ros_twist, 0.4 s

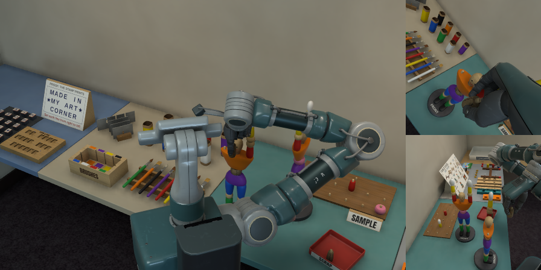R 332 -216 358, 2 2 -100, 91 -41 1, 7, tips 15 31 124, 16 61 126, 7 44 64, -10 41 57, -22 41 51. Base. Camera -730 218 1187, 78 -26 -57, -32 -95 -1

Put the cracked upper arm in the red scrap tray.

twist: {linear: {x: -0.126, y: -0.174, z: -0.100}, angular: {x: -0.02, y: 0.00, z: 0.70}}
gripper: {position: 0.000}
thumb: {thumb_x: 0.000, thumb_y: 0.000, thumb_z: 0.000}
index: {index_x: -0.002, index_y: 0.002, index_z: 0.002}
middle: {middle_x: 0.000, middle_y: 0.003, middle_z: -0.002}
ring: {ring_x: 0.001, ring_y: 0.004, ring_z: -0.001}
little: {little_x: 0.000, little_y: 0.000, little_z: 0.000}
cmd_vel: {linear: {x: 0.000, y: 0.000}, angular: {z: 0.000}}
